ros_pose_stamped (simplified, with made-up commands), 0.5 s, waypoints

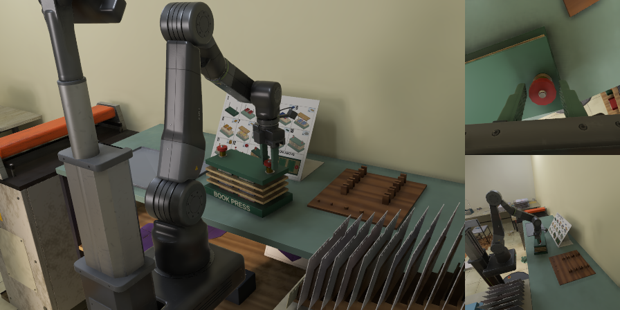R 458 -29 158, 0 0 -100, -40 -92 0, 45. Base. Camera -685 -765 760, 73 56 -39, 59 -81 -7
pose: {position: {x: 0.4578, y: -0.0293, z: 0.1584}, orientation: {x: 0.979, y: -0.202, z: -0.002, w: 0.001}}
gripper: {position: 0.0446}
base: {forward: 0.0000, left: 0.0000, turn_left: 0.000}

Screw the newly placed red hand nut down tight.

pose: {position: {x: 0.4584, y: -0.0296, z: 0.1584}, orientation: {x: 0.977, y: -0.214, z: 0.001, w: -0.001}}
gripper: {position: 0.0003}
base: {forward: 0.0000, left: 0.0001, turn_left: 0.000}
